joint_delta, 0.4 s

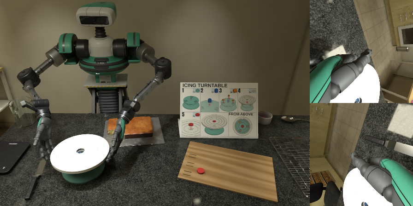R joints 61 42 -66 81 53 -30 146, 691 -125 165, 58 81 -7, 52 -43 -74, 26, tips 69 87 87, 31 123 115, 5 134 119, -21 127 113, -44 106 99. L joints 81 36 -95 72 77 -16 138, 702 72 162, 47 -88 -6, -58 -35 73, 27, tips 68 -87 86, 31 -125 114, 6 -134 119, -20 -125 114, -45 -107 98. Torso joints 349. Base. Camera 1528 266 787, -88 4 -48, 5 100 0

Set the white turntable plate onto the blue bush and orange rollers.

R506529500508545504466500t500500500i500502498m500500500r500499500l500500500 L503525511503578491416501t500500500i500497497m500500500r500499500l500501500 B500500500
